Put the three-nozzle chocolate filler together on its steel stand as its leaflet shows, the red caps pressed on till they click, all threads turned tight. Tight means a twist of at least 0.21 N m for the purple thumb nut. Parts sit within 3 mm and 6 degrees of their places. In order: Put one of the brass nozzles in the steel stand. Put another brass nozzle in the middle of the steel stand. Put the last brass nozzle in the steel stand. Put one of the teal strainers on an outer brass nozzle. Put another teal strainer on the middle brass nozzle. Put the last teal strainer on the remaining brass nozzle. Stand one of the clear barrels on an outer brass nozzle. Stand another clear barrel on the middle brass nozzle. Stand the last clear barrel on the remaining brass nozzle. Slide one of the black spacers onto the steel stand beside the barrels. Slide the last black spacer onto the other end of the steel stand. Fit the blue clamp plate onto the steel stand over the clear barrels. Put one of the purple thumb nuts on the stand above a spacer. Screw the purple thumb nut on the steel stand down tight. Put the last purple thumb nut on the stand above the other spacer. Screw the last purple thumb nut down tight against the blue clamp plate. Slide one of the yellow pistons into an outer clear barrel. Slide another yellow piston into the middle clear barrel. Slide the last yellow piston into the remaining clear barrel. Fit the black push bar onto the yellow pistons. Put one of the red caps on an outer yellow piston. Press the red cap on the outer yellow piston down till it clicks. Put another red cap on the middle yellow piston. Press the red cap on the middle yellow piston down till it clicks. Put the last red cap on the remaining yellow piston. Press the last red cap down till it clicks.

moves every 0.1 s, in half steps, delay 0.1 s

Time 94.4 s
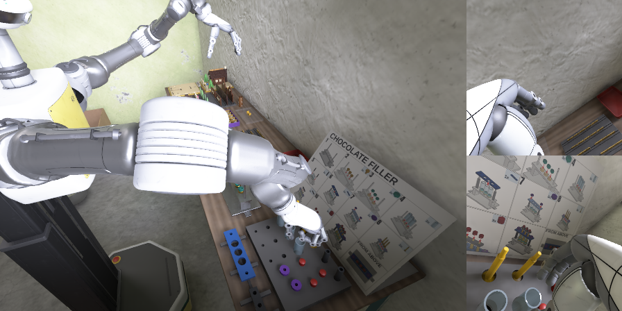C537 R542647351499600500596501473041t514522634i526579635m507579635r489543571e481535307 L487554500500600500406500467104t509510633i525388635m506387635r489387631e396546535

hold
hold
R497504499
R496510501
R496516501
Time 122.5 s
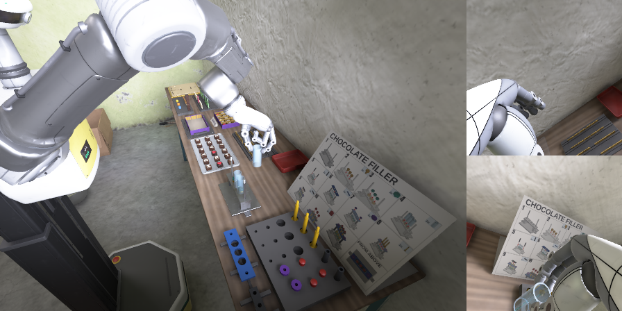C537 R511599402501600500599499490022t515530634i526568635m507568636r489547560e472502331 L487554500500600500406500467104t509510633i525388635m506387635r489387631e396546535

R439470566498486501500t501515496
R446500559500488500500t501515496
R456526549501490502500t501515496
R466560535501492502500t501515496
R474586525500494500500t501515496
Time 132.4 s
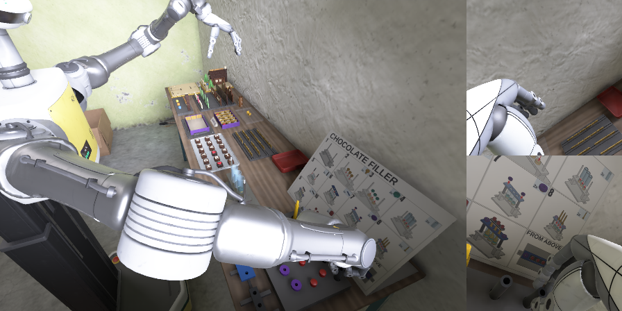C537 R564653330500600500600500506009t516536635i526562636m507561636r489544572e478550294 L487554500500600500406500467104t509510633i525388635m506387635r489387631e396546535

Rt500504498i499498499m500498499r500500499
Rt501511496i499496498m500496497r500500497
Rt502517494i498496497m500495496
Rt502516495i499494497r500500497
Rt501515495i498493497m499493497r500500497
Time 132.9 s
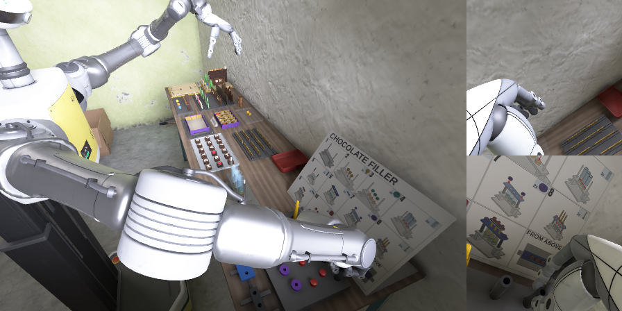C537 R564653330500600500600500506006t516538634i526561635m507560635r489544569e478550294 L487554500500600500406500467104t509510633i525388635m506387635r489387631e396546535

Rt501514496r500500497
R496492501t501513496r500500497
R496470501t501514496r500501497
R497444502t501514496m500494497r500501497
R497426502t501514496r500501497e487464487
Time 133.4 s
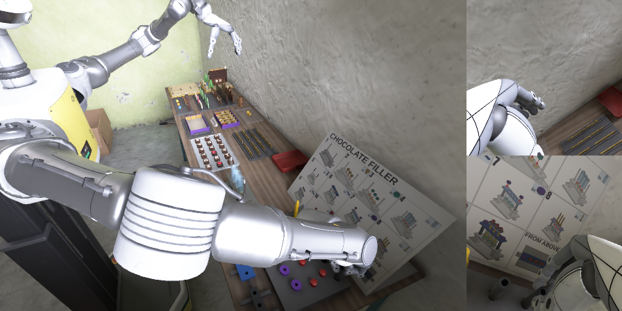C537 R564651330500600500600500506006t516538634i525561635m506560635r489544565e478549294 L487554500500600500406500467104t509510633i525388635m506387635r489387631e396546535

R492422506t501514495r500501497e489462491
R475428524500498500500t501514495e488454496
R457438544t501514495r500501498e489450502
R440444565500496500500t501514496r500501499e491448508
R429450577501494502500t500513496e492450513
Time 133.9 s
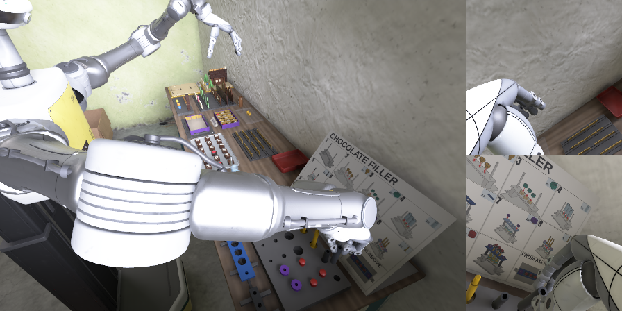C537 R559633336501600500600499507006t517538634i525561635m507560635r489546560e473537291 L487554500500600500406500467104t509510633i525388635m506387635r489387631e396546535

R422456585501494502500t500514496
R418462585498494501500t500514496
R419464587498494501500t500514495
R417468588499494503500t500514495
R417470588499494503500t500514495
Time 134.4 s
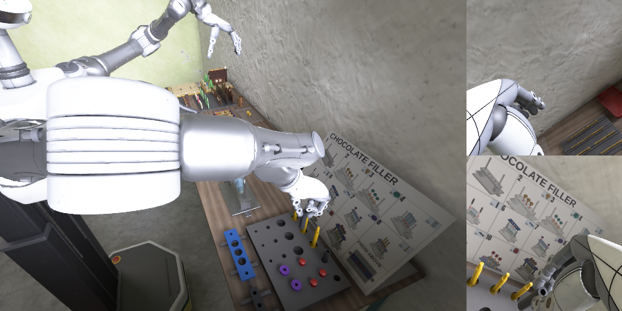C537 R540623357501600500599499512006t516538634i525561635m507560635r489546560e471525294 L487554500500600500406500467104t509510633i525388635m506387635r489387631e397546535

R417472588500494500500t500514496e512472545
R417476588500494500500t500514496e513472554
R418476590501494502500t500514496e515474560
R419478587499494503500t500514495
R419480587498494501500t500514495
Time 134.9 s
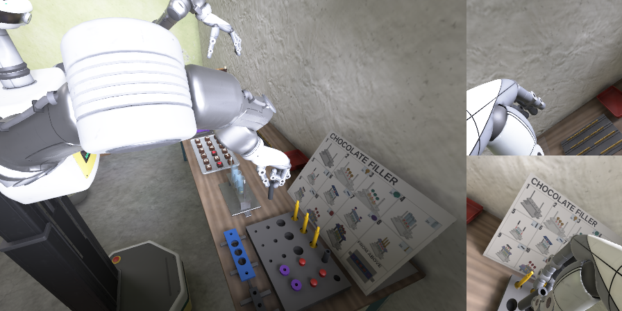C537 R520616380500600501598500517006t516538634i525561635m507560635r489546560e473517304 L487554500500600500406500467104t509510633i525388635m506387635r489387631e397546535

R423486582500494500500t500514495
R429490573t500514496
R446498556501496502500t500514496
R463504538t500514496
R480504516t499514495i499493498
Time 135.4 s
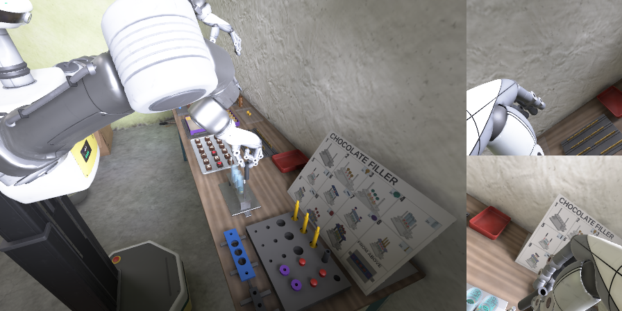C537 R503614398500600500598500521006t516538634i525561635m507560635r489546560e477514320 L486554501500600500406500467104t509510633i525388635m506387635r489387631e397546535

Rt499514495
Rt499514495
Rt499513495
Rt499513495
Rt499513496
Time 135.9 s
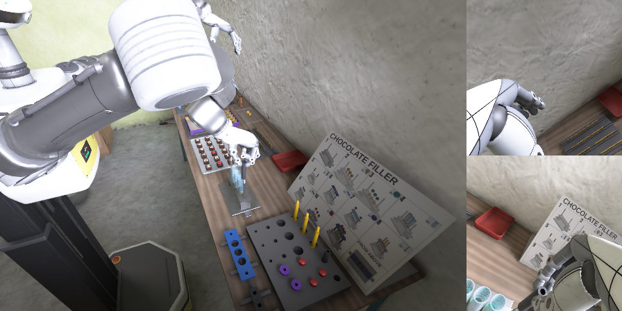C537 R502615400500600500598500522006t517538634i526561636m507560635r489546560e477514322 L487554500500600500406500467104t509510633i525388635m506387635r489387631e396546535

R501500497t499513496
R499500496t499513496
Rt499514495
Rt499514495
R499498498t499513495
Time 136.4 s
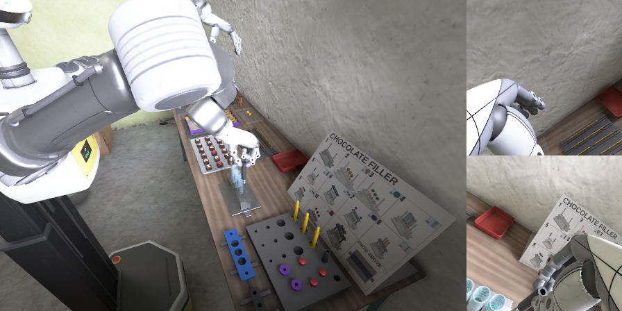C537 R502615399500600500598500522006t517538634i526561636m507560635r489546560e477514322 L487554500500600500406500467104t509510633i525388635m506387635r489387631e396546535

Rt499513496e500496507
Rt499513496
Rt499513496
R498500497501500497500t499513496
R498500497502500496500t499513496
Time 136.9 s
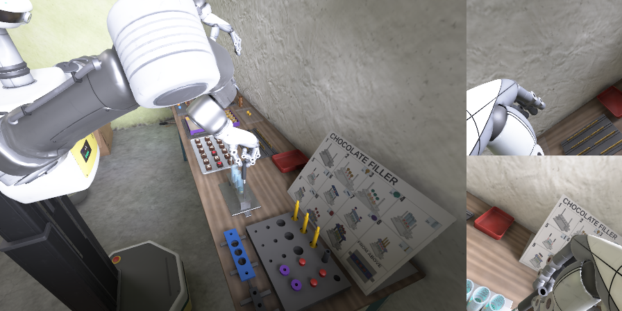C537 R502615400500600500598500522006t517538634i526561636m507560635r489546560e477513323 L487554500500600500406500467104t509510633i525388635m506387635r489387631e396546535

R498500497504500495500t499513496
R498500497503500493500t499513496
R498504497504500495500t499513496
R496510498t499513496
R499512498t499513496
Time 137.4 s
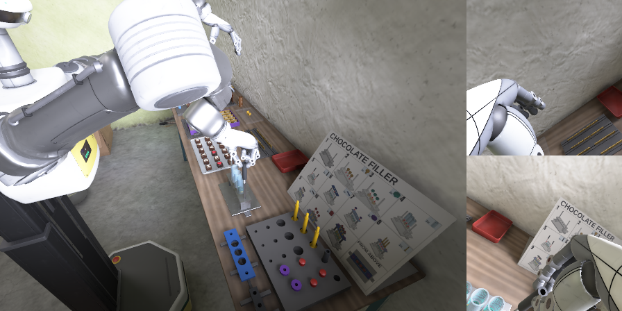C537 R502616399504600503598495522006t517538634i526561636m507560635r489546560e477514322 L487554500500600500406500467104t509510633i525388635m506387635r489387631e396546535

R499512498t499513496
R499508498t498513496
Rt498513496
R497500499499500498500t498513496
Rt498513495
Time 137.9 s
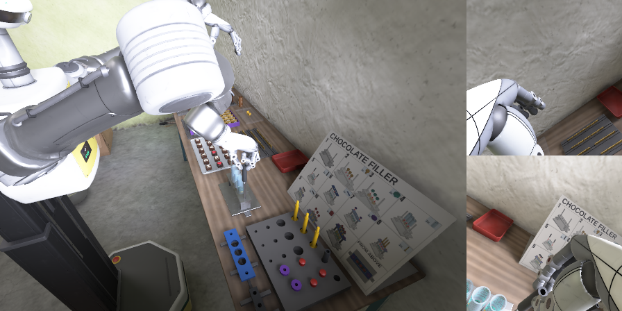C537 R502618399504600503598495522006t516538634i526561636m507560635r489546560e478516323 L487554500500600500406500467104t509510633i525388635m506387635r489387631e396546535

Rt498513495
R498500497t498513496
R500506493t498513496i498492497
R500510493t498513496
R501512494t498513496
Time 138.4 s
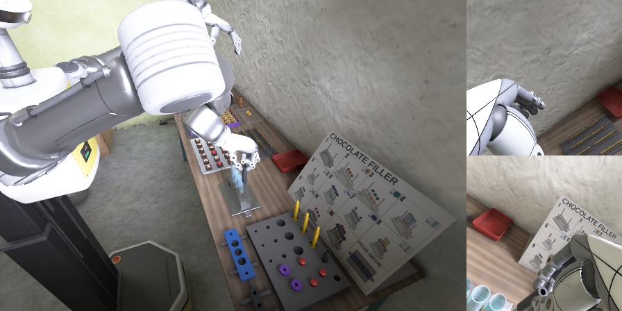C537 R502619399505600503597495522006t516538634i526560635m507560635r489546560e479516323 L487554500500600500406500467104t509510633i525388635m506387635r489387631e396546535

R501510497t498513496
R503508501t498513496
R500506500t498513496
R492508496t498514496i499493498
R491510497t498514496
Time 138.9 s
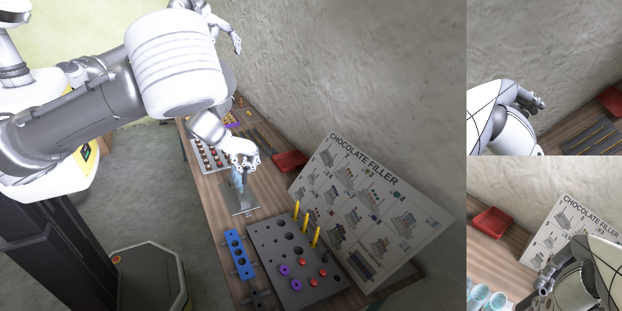C537 R503621399505600503597495522006t516538634i525560635m507560635r489546560e479518323 L486554500500600500406500467104t509510633i525388635m506387635r489387631e396546535

R494514502t498513496
R499524503t498513495i498493497
R501534502t498513495
R500548500t498513495
R499560498t498513496
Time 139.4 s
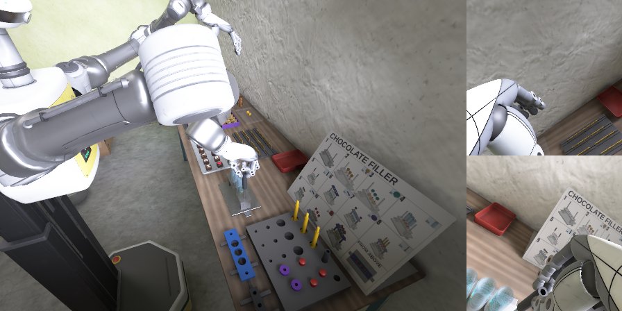C537 R502628399505600503598495522006t516538634i526560635m507560635r489546560e481521326 L487554500500600500406500467104t509510633i525388635m506387635r489387631e396546535

R498560497t498513496e517544522
R498550497t498513496e514536520
R499532498t498514496m500495498
R499514498t498514496
Rt498514496
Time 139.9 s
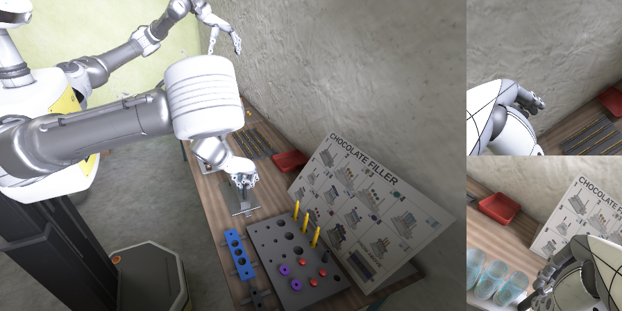C537 R502640399505600503597495522006t516538634i526560635m507560635r489546560e485531330 L487554500500600500406500467104t509510633i525388635m506387635r489387631e396546535

Rt498514496
Rt498513496
Rt499507498i499496499m500497499
Rt500500499i500499500m500499500
Rt500499500i500501500m500501500
hold
Rt500499500i500501500m500502500
Ri500502500m500502500
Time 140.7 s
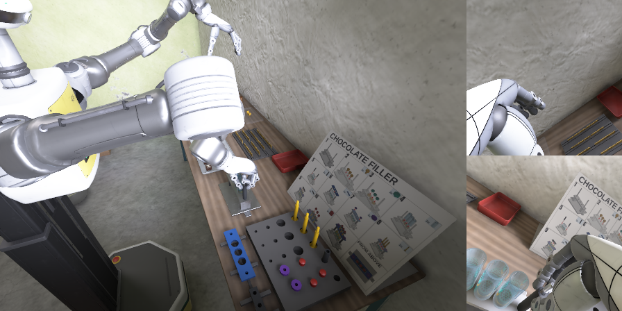C537 R502640399505600503597495522009t516536634i526562635m507561635r489546560e485531330 L487554500500600500406500467104t509510633i525388635m506387635r489387631e396546535

Rt499496500i500506500m500506500
Rt499493500i500510500m500510500r500498505
Rt499494500i500508500m500508500r500497507
Rt500498500i500504500r500497507
Rr500499506
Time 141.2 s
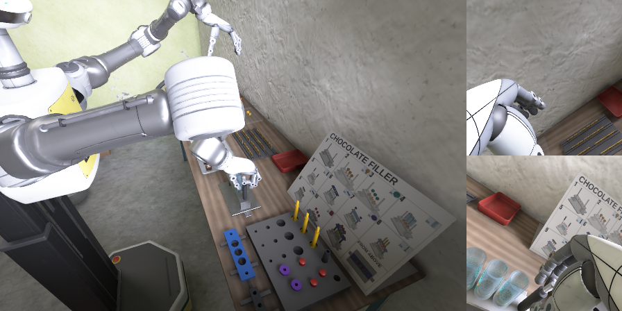C537 R502640399505600503597495522026t515529634i526571635m507571635r489544565e485531330 L487554500500600500406500467104t509510633i525388635m506387635r489387631e396546535

Rr500500504
R499486498t500499500i500501500m500502500r500501503
R499464498r500500502
R504446492r500500501
R512438482i500501500
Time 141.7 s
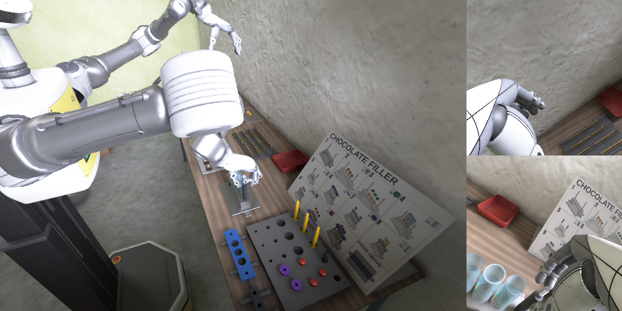C537 R502636399505600503597495522027t515529634i526572635m507573635r489543571e485529329 L487554500500600500406500467104t509510633i525388635m506387635r489387631e396546535

R530442465499502503500
R550452449499504503500
R567468435499506503500e478480440
R576482424498506501500
R579496421498508501500
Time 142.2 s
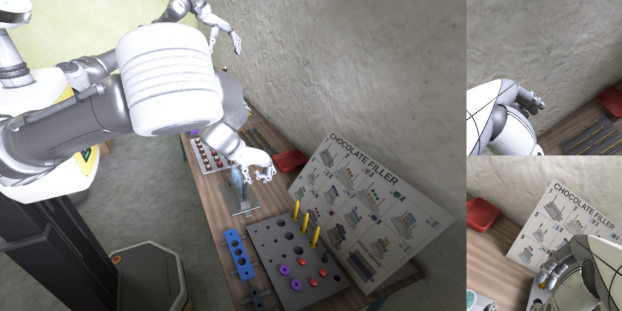C537 R512625390503600502598496519028t515529634i526573635m507573635r489543571e479520316 L486554500500600500406500467104t509510633i525388635m506387635r489387631e396546535

R580506419498508501500
R580514419498506501500
R579520421500506500500e497522471
R578526422500506500500e501524480
R576530424500506500500
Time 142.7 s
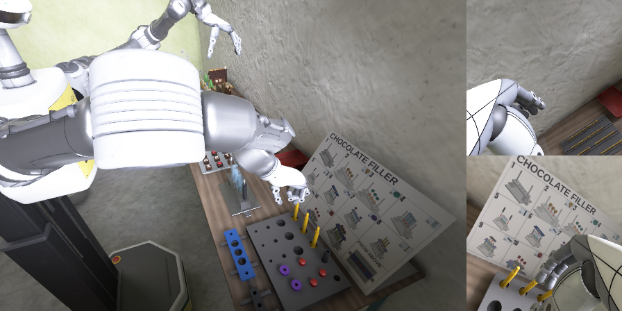C537 R534628367502600501599498513028t515529634i526573635m507573635r489543571e475523303 L487554500500600500406500467104t509510633i525388635m506387635r489387631e396546535

R576534424500506500500e510550479
R573540426498506501500e513562479
R568548429498506501500e515562490
R562552438500506500500e517556503
R548552453
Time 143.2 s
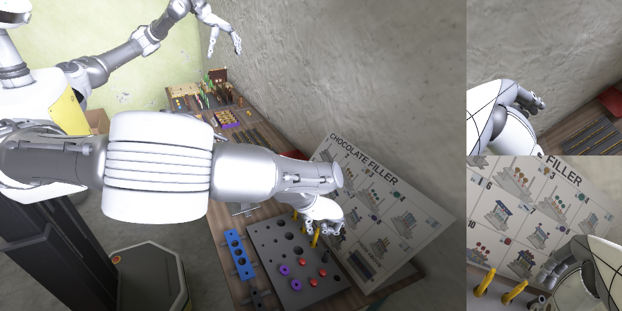C537 R553638348500600500600500508028t515529634i526573635m507573635r489543571e477534298 L487554500500600500406500467104t509510633i525388635m506387635r489387631e396546535

R530546472
R513532487499502498500
R502514496
hold
R495498503502500499500
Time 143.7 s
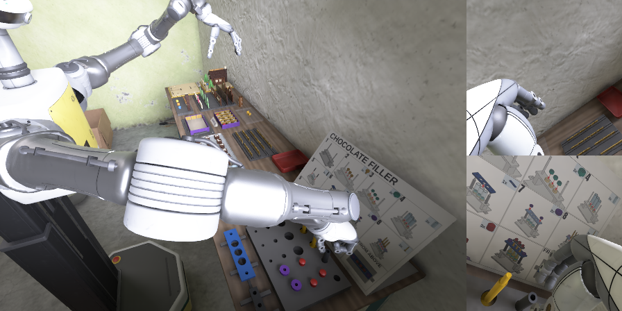C537 R560647342500600500600500506028t515529634i526573635m507573635r489543571e479542299 L487554500500600500406500467104t509510633i525388635m506387635r489387631e396546535

hold
hold
R497502502
R497508502
R497514502
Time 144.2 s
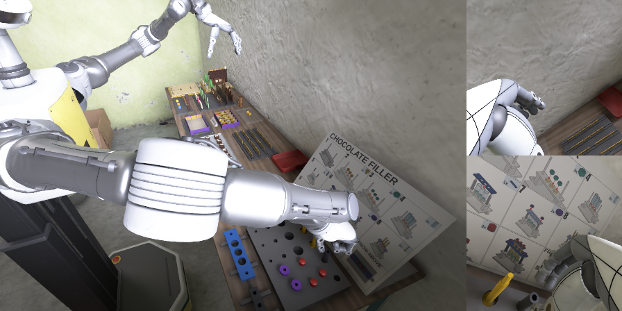C537 R559648343500600500600500506028t515529634i526573635m507573635r489543571e479543299 L487554500500600500406500467104t509510633i525388635m506387635r489387631e396546535

R497518499
R497518499
R497516499
R496510501
R496506501
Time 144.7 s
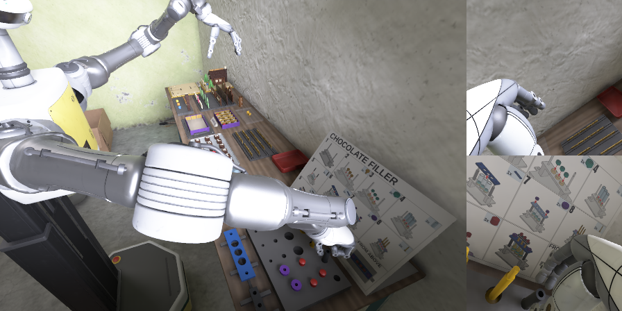C537 R559652343500600500600500506028t515529634i526573635m507573635r489543571e481546301 L487554500500600500406500467104t509510633i525388635m506387635r489387631e396546535

hold
hold
Rt500502500i500498500m500498500
Rt501505500i500495500m500495500
Ri500495500
Rt501504500i500494500m500495500
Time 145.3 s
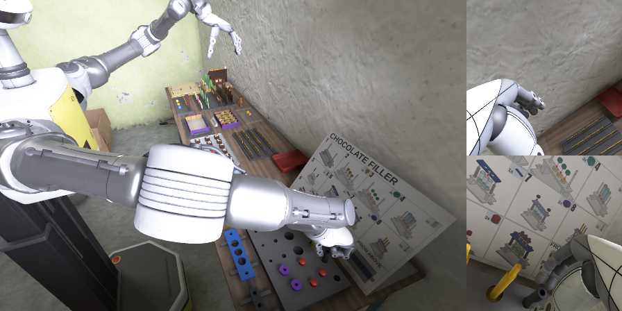C537 R559653343500600500600500506024t515531634i526571636m507571635r489543571e481546301 L487554500500600500406500467104t509510633i525388635m506387635r489387631e396546535

Rt501504500i500494500m500495500
Ri500494500m500495500
Rt501504500i500494500m500495500
Rt501504500i500494500m500495500
Rt500499500m500495500
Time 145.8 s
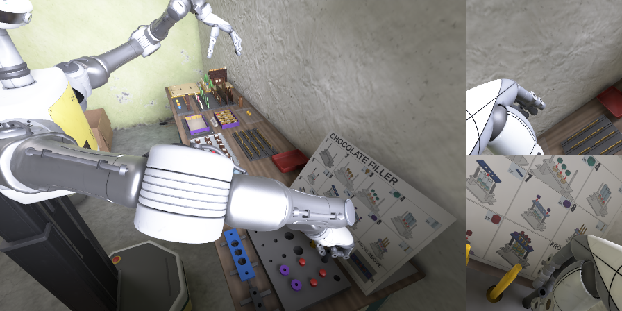C537 R559653343500600500600500506010t516536634i526562636m507563635r489543571e481546301 L487554500500600500406500467104t509510633i525388635m506387635r489387631e396546535

Rt500501499i499498499m500499499
Rt501508498i499496498m499498498r500500499
R497500499t502515496i498495498m499497498r500500497
Rt502517495i498493498m499494498
Rt501514495i498492497r500500497
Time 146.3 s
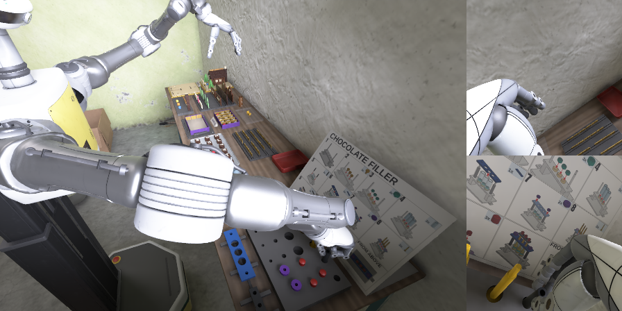C537 R559653343500600500600500506007t516537634i526560636m507561635r489543570e481546301 L487554500500600500406500467104t509510633i525388635m506387635r489387631e396546535

R496492501t501513495i498491496m500494497r500500497
R496470501t501513496r500500497
R497444502t501514496i498491497r500500497
R497416502t501514496m500495498r500501497
R492400506t501514495i498492497r500501497
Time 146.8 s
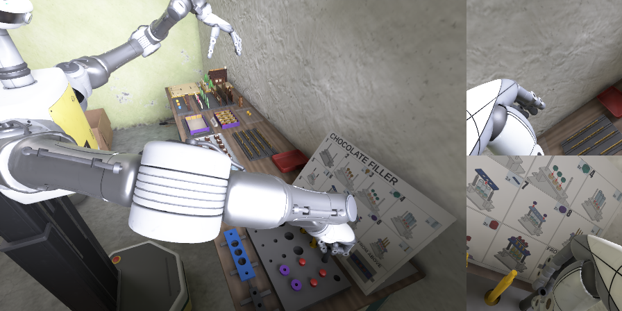C537 R559648343500600500600500506006t516538634i526560635m507560635r489543565e480543299 L487554500500600500406500467104t509510633i525388635m506387635r489387631e396546535

R481398518t501514496r500501497e480444489
R467408537498498501500t500514496
R453422559498496501500t500514496r500501498
R442434571t500514495
R434444581501496502500t500514495r500502499
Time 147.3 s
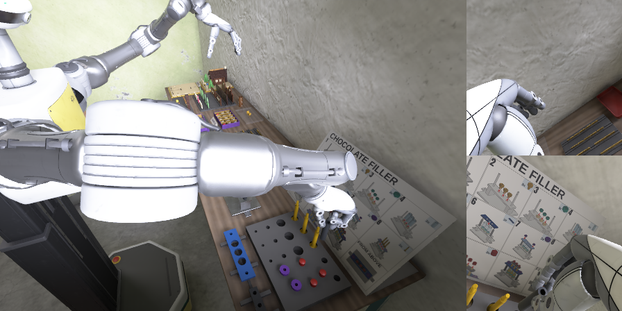C537 R554625350501600500600499508006t517538634i526560636m507561635r489545561e474529296 L487554500500600500406500467104t509510633i525388635m506387635r489387631e396546535

R431454586501496502500t500514495
R427464589498496501500t500513495i498491497e505464543
R426470590498494501500t500513495e509468552
R427476591t500513495e511472555
R427482591501496502500t500513496e513478559
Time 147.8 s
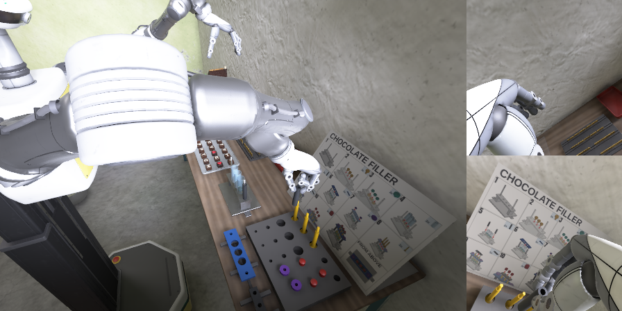C537 R537614372501600500599499511006t517538634i526560636m507561635r489547560e473519303 L487554500500600500406500467104t509510633i525388635m506387635r489387631e397546535

R427486591500496500500t500513496e514482566
R426490590500494500500t500513496e513484571
R424492591500494500500t500514496i498492497e513486576
R425494592501494502500t500514496e512488581
R427498591t500514496
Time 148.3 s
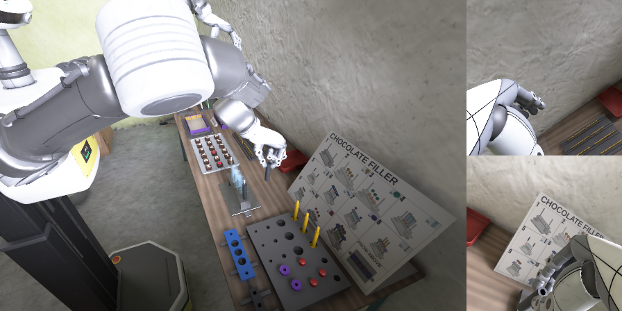C537 R519611395501600500599499515006t517538634i526560636m507560635r489547560e476513319 L487554500500600500406500467104t509510633i525388635m506387635r489387631e397546535

R426500590501496502500t500514496
R426502590500494500500t499514495
R427504589500494500500t499514495
R429508585500496500500t499514495e498502596
R435512576501496502500t499513496e493506589
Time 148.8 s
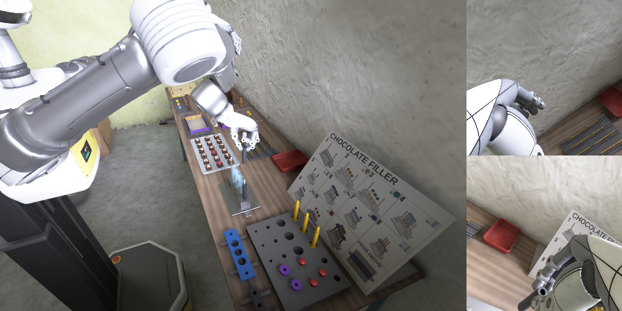C537 R501611419500600500598500520006t517538634i526560636m507561635r489547560e478511342 L487554500500600500406500467104t509510633i525388635m506387635r489387631e397546535

R451514556t499513496e496510568
R469512536500498500500t499514496e500514546
R484506516t499514495
Rt499514495
R498500497t499514495
